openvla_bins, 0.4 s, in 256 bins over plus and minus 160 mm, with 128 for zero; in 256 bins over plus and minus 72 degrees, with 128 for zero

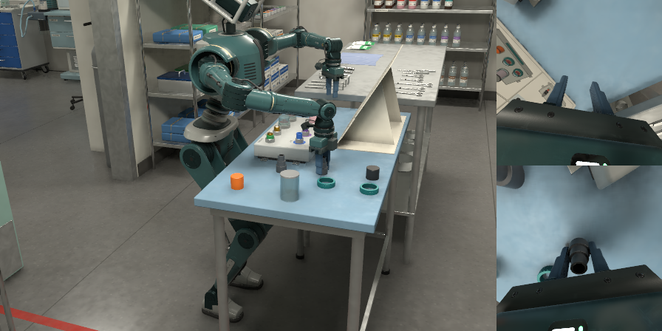R 253 10 1803, 2 92 38, 60 -32 73, 36. L 367 -315 2326, 3 93 38, -39 -34 86, 43. Base. Camera 728, -3 -92 -38

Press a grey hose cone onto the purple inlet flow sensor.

126 102 131 128 127 127 58 128 128 128 128 128 128 100 128 128 128
